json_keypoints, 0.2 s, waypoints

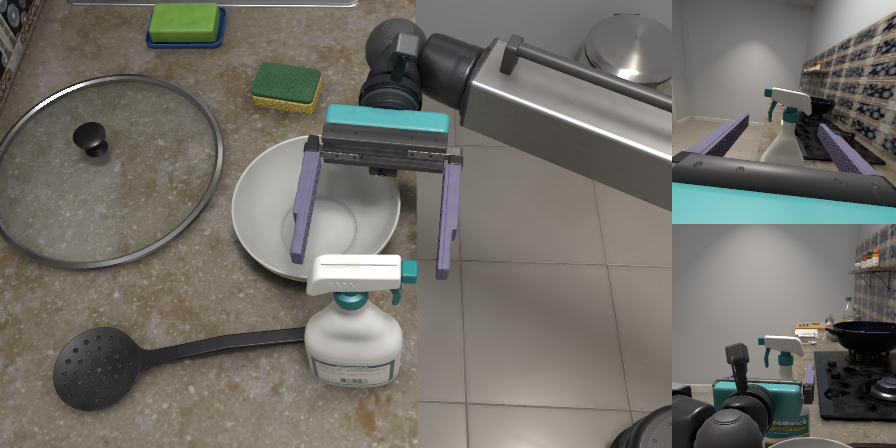R 161 774 208, -100 8 0, 8 100 0, 128. Camera -135 766 779, 50 6 -86, 6 -100 -4
{"arm": {"points": [280.3, 763.6, 208.8, 154.4, 700.0, 208.2, 167.0, 847.5, 208.1]}}

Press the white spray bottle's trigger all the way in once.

{"arm": {"points": [245.9, 773.0, 207.5, 123.9, 719.9, 207.1, 128.1, 834.8, 207.0]}}
